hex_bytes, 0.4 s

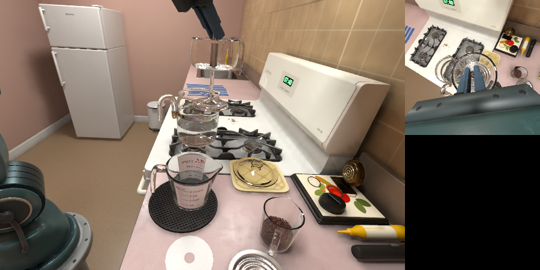R 29 4 475, 51 77 38, 60 0 -80, 9. Camera 1308, 2 47 88, 100 -5 0

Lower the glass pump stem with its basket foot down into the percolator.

92B4F08F092C8056B5F1D
